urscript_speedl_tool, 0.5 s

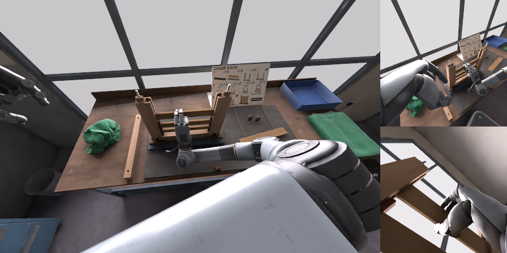R -54 483 403, -8 -2 100, -2 -100 -2, 38, tips 17 18 124, 26 73 125, 6 73 124, -14 43 56. L -330 190 177, 45 88 -13, -9 -10 -99, 18, tips 17 -22 124, 26 -71 125, 6 -44 75, -13 -40 67. Base. Head -24 55. Camera 742, 0 82 57, 100 0 0

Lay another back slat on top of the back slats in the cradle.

speedl(in_tool([0.001, -0.017, 0.000, 0.00, 0.00, 0.00]), a=5) # right
rq_move(192) # right
set_thumb([-0.002, -0.011, 0.003]) # right
set_index([0.001, 0.006, 0.001]) # right
set_middle([0.000, 0.005, 0.002]) # right
set_ring([0.000, 0.000, 0.000]) # right
speedl(in_tool([0.000, 0.000, 0.000, 0.00, 0.00, 0.00]), a=5) # left
rq_move(205) # left
set_thumb([0.000, 0.000, 0.000]) # left
set_index([0.000, 0.000, 0.000]) # left
set_middle([0.000, 0.000, 0.000]) # left
set_ring([0.000, 0.000, 0.000]) # left
set_base([0.000, 0.000, 0.000])
set_head([0.00, 0.00])
